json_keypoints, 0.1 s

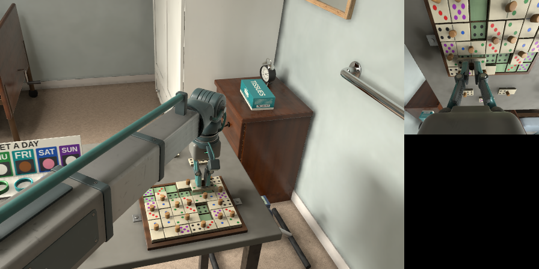R 292 -683 857, 0 0 -100, 48 88 0, 11. Base. Camera -230 -140 1485, 59 -60 -54, -69 -72 4
{"arm": {"points": [291.4, -682.7, 976.5, 284.4, -696.0, 856.5, 299.1, -669.2, 856.6]}, "base": [0.0, 0.0, 0.000]}

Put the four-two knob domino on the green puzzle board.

{"arm": {"points": [291.4, -682.7, 966.5, 285.3, -694.3, 846.5, 298.2, -670.9, 846.6]}, "base": [0.1, 0.1, 0.000]}
